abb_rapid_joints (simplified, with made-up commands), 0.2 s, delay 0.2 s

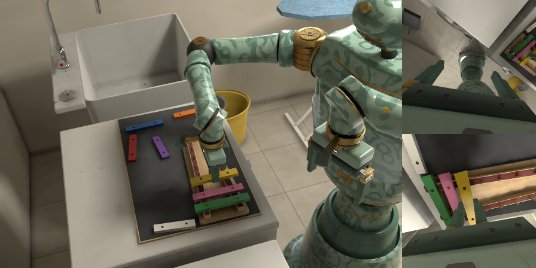R joints 93 52 -90 113 -129 106 52, 452 -229 79, 0 0 -100, -40 -92 0, 22. L joints 138 34 -100 105 163 -116 108, 416 133 328, 0 0 -100, 0 -100 0, 110. Torso joints 299. Base. Camera 996 492 1056, -43 -61 -67, -78 62 -6
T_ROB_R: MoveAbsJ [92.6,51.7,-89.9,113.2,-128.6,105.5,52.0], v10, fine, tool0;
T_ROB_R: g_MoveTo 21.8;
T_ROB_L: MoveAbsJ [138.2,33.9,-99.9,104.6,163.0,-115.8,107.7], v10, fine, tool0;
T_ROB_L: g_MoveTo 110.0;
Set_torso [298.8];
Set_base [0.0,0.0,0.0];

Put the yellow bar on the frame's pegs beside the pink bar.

T_ROB_R: MoveAbsJ [91.4,51.5,-90.1,112.8,-129.2,104.4,52.4], v30, fine, tool0;
T_ROB_R: g_MoveTo 0.0;
Set_base [0.2,0.1,0.0];
